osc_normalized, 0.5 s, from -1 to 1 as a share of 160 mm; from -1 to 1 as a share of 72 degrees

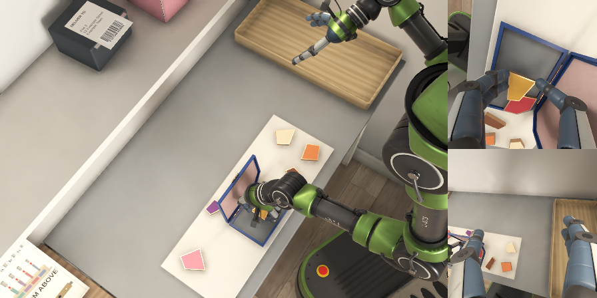R 569 19 355, 56 44 -70, 57 -82 -7, 126, tips 0 -75 146, 12 74 147, -12 74 147. L 331 331 46, -1 0 -100, 81 59 -1, 42, tips 0 30 146, 12 -28 146, -12 -30 146. Base. Camera -38 660 1457, 38 -23 -90, -56 -82 -3

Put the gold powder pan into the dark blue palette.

[0.000, 0.000, 0.000, 0.000, 0.000, 0.000, -1.00, 0.000, 0.000, 0.000, 0.000, 0.000, 0.000, 0.000, 0.000, 0.000, 0.002, 0.001, -0.012, 0.000, 0.000, -0.011, 0.57, 0.000, 0.000, 0.000, 0.000, 0.000, 0.000, 0.000, 0.000, 0.000, 0.000, 0.000, 0.000]
